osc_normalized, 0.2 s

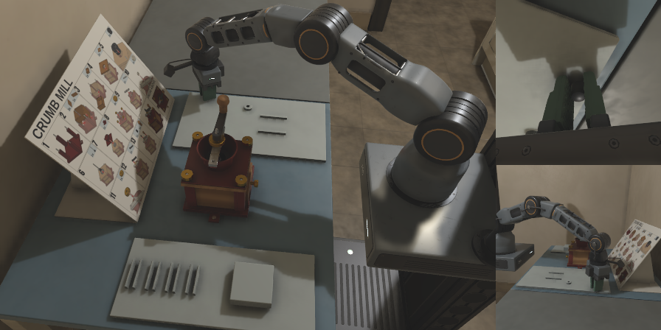R 611 -274 25, 0 0 -100, 50 -86 0, 15. Base. Camera 399 614 782, 7 -64 -77, -99 -12 2

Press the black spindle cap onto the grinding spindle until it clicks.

[0.000, 0.000, 0.000, 0.000, 0.000, 0.000, 1.00, 0.000, 0.000, 0.000]
